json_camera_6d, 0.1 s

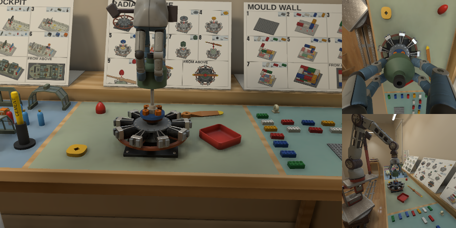R -42 -96 638, -2 91 41, 4 -40 91, 50, tips 19 -33 146, 18 34 146, -18 34 146, -18 -33 146. Base. Camera 355, 2 -92 -40
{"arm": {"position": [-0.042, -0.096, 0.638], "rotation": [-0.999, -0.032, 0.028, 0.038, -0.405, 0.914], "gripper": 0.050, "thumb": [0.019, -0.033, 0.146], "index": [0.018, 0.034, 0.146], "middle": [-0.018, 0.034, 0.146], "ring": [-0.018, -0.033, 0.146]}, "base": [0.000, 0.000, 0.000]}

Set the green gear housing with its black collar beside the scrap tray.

{"arm": {"position": [-0.042, -0.104, 0.634], "rotation": [-0.999, -0.032, 0.028, 0.039, -0.404, 0.914], "gripper": 0.036, "thumb": [0.018, -0.024, 0.145], "index": [0.018, 0.019, 0.143], "middle": [-0.018, 0.019, 0.143], "ring": [-0.018, -0.019, 0.143]}, "base": [0.000, 0.000, 0.000]}
